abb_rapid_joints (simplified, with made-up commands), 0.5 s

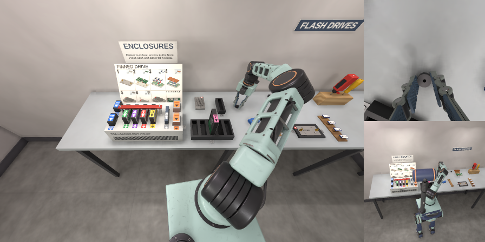R joints 52 71 41 56 -43 66 -141, 574 -367 27, -1 0 -100, -80 -59 0, 27. Torso joints 360. Base. Head -9 53. Camera -6 124 688, 60 -9 -79, -15 -99 0
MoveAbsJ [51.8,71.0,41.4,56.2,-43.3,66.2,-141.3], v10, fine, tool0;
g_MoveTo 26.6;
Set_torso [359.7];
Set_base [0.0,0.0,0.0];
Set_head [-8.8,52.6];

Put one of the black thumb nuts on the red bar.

MoveAbsJ [52.1,69.3,41.8,56.6,-42.6,67.5,-141.4], v30, fine, tool0;
g_MoveTo 0.1;
Set_base [-0.1,-0.1,0.0];
